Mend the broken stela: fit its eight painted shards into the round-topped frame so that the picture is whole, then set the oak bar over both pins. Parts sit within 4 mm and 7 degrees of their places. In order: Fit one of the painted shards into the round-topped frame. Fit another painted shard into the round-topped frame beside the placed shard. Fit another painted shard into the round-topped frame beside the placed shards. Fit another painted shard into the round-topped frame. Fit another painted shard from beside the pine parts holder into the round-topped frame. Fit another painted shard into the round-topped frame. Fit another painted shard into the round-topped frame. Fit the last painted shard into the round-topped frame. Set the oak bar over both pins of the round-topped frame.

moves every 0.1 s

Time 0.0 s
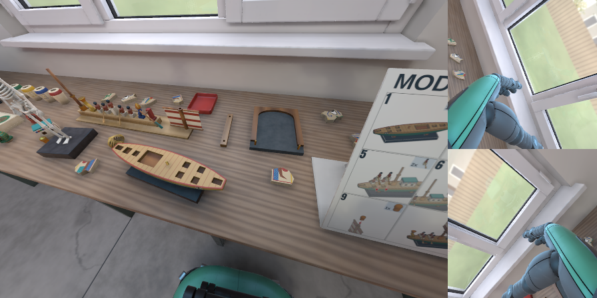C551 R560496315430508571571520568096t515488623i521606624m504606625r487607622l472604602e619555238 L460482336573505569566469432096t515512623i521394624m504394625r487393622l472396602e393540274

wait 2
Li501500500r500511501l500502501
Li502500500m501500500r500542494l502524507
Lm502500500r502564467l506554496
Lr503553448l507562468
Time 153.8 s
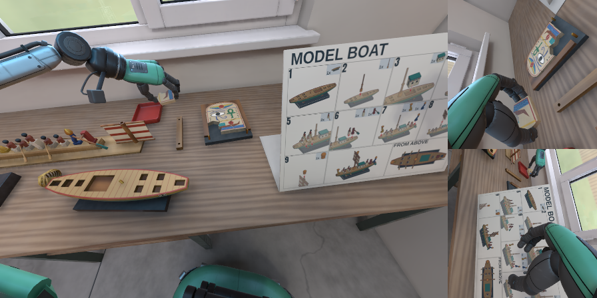C551 R599533280517594530413500550049t515515624i524578625m506579625r490541566l478539559e621512177 L452568358501590543402510483053t515489625i524421626m506421625r490457556l478458551e384527262

L530498487500529511500e515491522
L529498487500529511500e517489522
L529497487500528510500
L529497486499528510500
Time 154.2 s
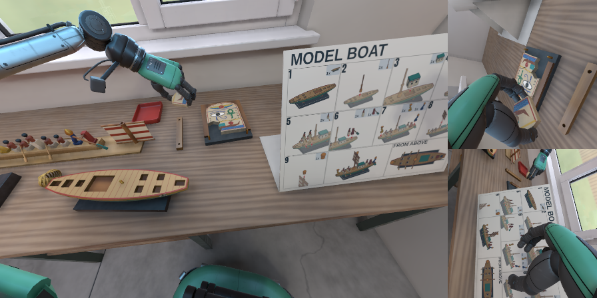C551 R599534280517594529413500550049t515515624i524578625m506579625r490541566l478539559e621512177 L465567352506591542403494525053t515489625i524421626m506421625r490457556l478458551e391524272

L529497486498528510500
L528496487495528511500
L526496487491527511500e538487529
L525495486488526510500
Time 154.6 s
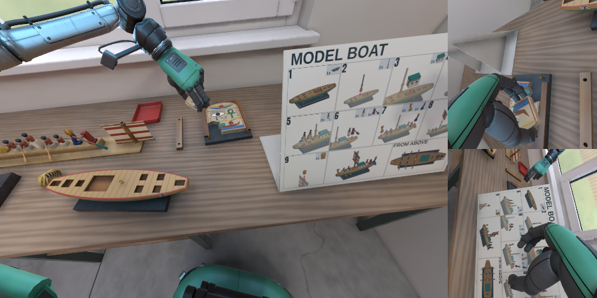C551 R599534280517594529413500550049t515515624i524578625m506579625r490541566l478539559e621512177 L477566346507595530424485563053t515489625i524421626m506421625r490457556l478458551e405520284

L524496486487525510500
L522502487487525509500
L520510488487526508500
L515519491488527506500
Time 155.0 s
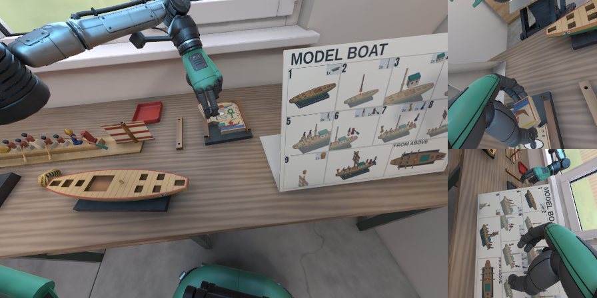C551 R599534280517594529413500550049t515515624i524578625m506579625r490541566l478539559e621512177 L486568340502600509456493590053t515489625i524421626m506421625r490457556l478458551e424519294

L510525495490526505500e543511512
L504526498494519503500
L501523499497510502500
L500514499499504501500
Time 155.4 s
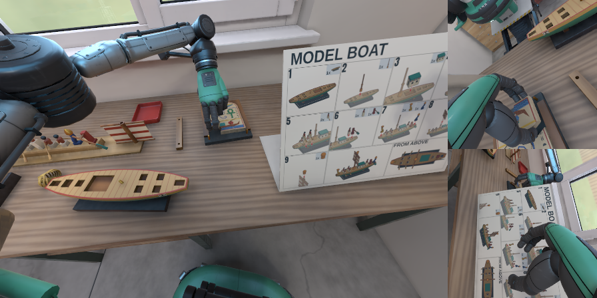C551 R599534280517594529413500550049t515515624i524578625m506579625r490541566l478539559e621512177 L488579338500600500479500598053t515489625i524421626m506421625r490457556l478458551e437524298

hold
L500499500
hold
hold
L500501501
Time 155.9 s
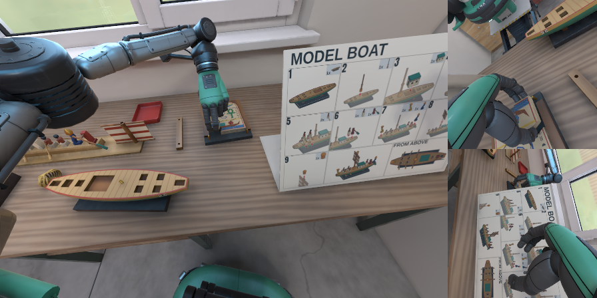C551 R599534280517594529413500550049t515515624i524578625m506579625r490541566l478539559e621512177 L488579338500600500479500598053t515489625i524421626m506421625r490457556l478458551e438525298

L500503501
L500504501
L500504501
L500504500
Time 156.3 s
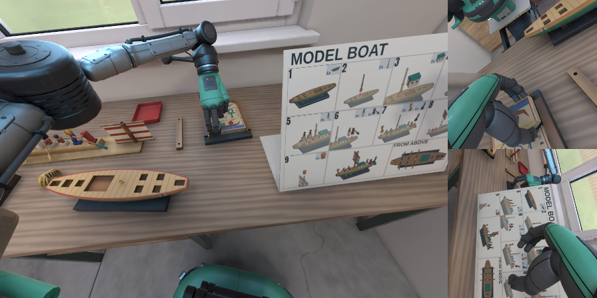C551 R599534280517594529413500550049t515515624i524578625m506579625r490541566l478539559e621512177 L488581339500600500479500598053t515489625i524421626m506421625r490457556l478458551e439526298

L500504499
L500504500
L500504500
L501502501
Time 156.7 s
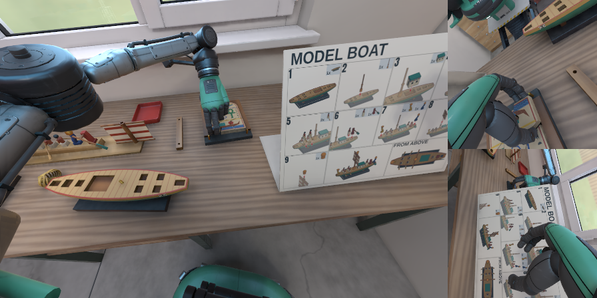C551 R599534280517594529413500550049t515515624i524578625m506579625r490541566l478539559e621512177 L488583339499600500479500598053t515489625i524421626m506421625r490457556l478458551e439527298

L502500503
L503499504
L503499503501500501500
L502500500506500501500
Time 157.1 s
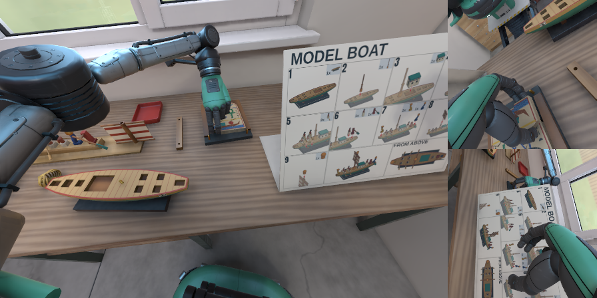C551 R599534280517594529413500550049t515515624i524578625m506579625r490541566l478539559e621512177 L489583340499600502479498598053t515489625i524421626m506421625r490457556l478458551e441527299

L501501497510500502500
L500499500498500500500
L499498502
L500500501496500499500
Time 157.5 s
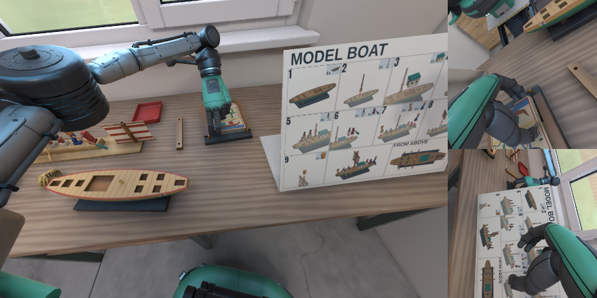C551 R599534280517594529413500550049t515515624i524578625m506579625r490541566l478539559e620512177 L489583340498600501479498598053t515489625i524421626m506421625r490457556l478458551e441528299

L500499500
hold
hold
L500500500502500500500
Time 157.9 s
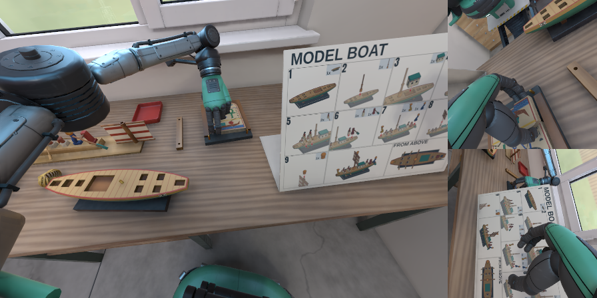C551 R599533280517594529413500550049t515515624i524578625m506579625r490541566l478539559e621512177 L489583340499600501479498598053t515489625i524421626m506421625r490457556l478458551e441528299

L500501498506500501500
L500501496510500502500
L501501496512500503500
L501502497511500502500
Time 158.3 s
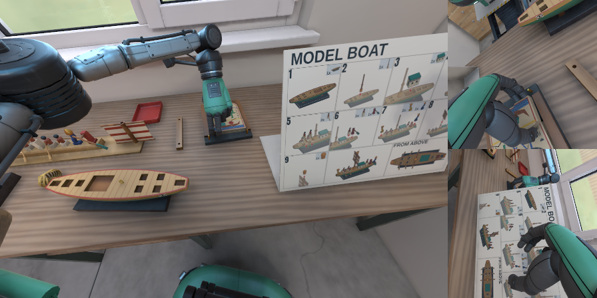C551 R599533280517594529413500550049t515515624i524578625m506579625r490541566l478539559e621512177 L489584340495599516480483597053t515489625i524421626m506421625r490457556l478458551e435525298

L500502498506500501500
L500502499
L500503500
L500503500
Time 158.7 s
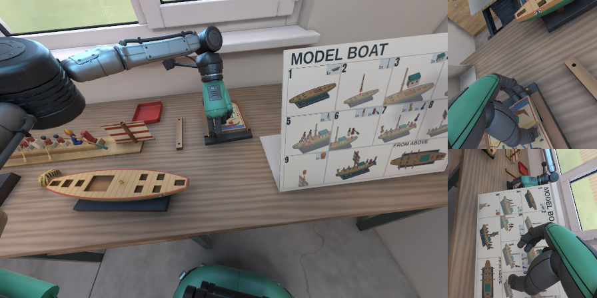C551 R599534280517594529413500550049t515515624i524578625m506579625r490541566l478539559e621512177 L489585339495598519480480596053t515489625i524422626m506421625r490457556l478458551e433525297

L500499500
L500499500
hold
hold
hold
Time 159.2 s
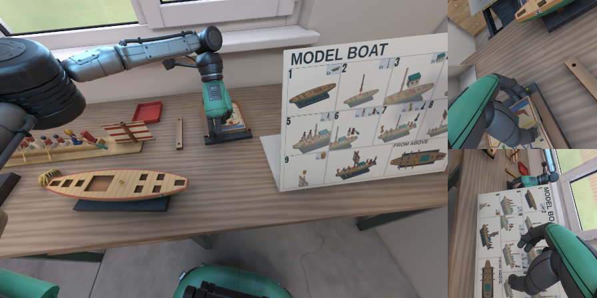C551 R599534280517594529413500550049t515515624i524578625m506579625r490541566l478539559e621512177 L489585339495598519480480596053t515489625i524422626m506421625r490457556l478458551e433525297

hold
L500499500t501489499i500505499m500505500
Lt500495500i500502500m500502500
L500498500t500501500i500499500m500500499
L500497499m500499499
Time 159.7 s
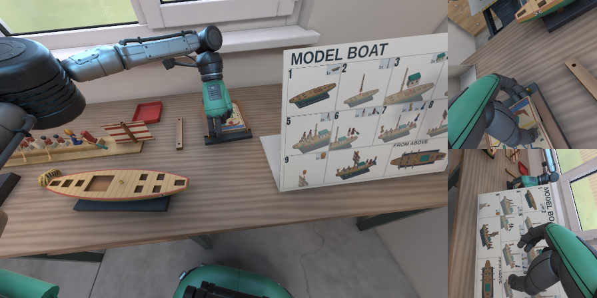C551 R599533280517594529413500550049t515515624i524578625m506579625r490541566l478539559e621512177 L489585339495598519480480596055t515490625i524421626m506420625r490457556l478458551e433525297

Lt500502500i500498500m500498500
Lt500502500i500498500m500498500
Lt500504500i500495500m500496500
Lt500502500i500494500m500495500r500501502l500501501
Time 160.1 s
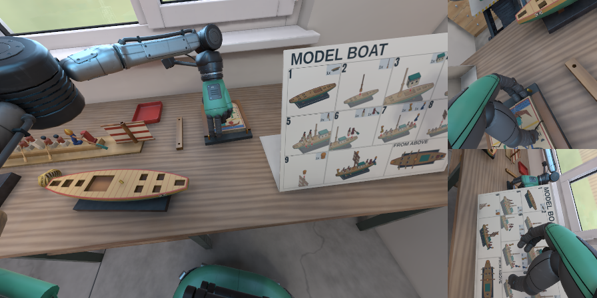C551 R599534280517594529413500550049t515515624i524578625m506579625r490541566l478539559e621512177 L489584339495598519480480596061t515493625i524417626m506417625r490457556l478458551e433524297

Lr500502506l501502505
L500500500r500502504l500502504
L500501501r500502507l501501506
L500502501t500499500
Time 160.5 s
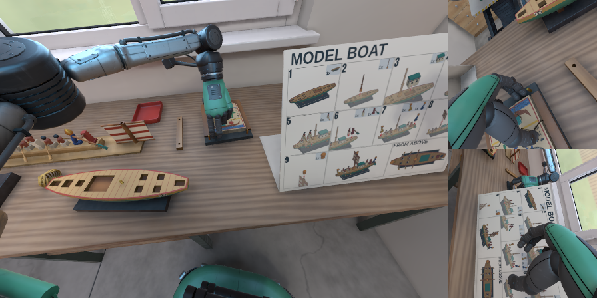C551 R599534280517594529413500550049t515515624i524578625m506579625r490541566l478539559e621512177 L489585340495598519480480596065t515493625i524414626m506414625r490460562l478461556e433525297

L499501502r500501505l501500504
L499500503r500500502
L500499503
L500499502
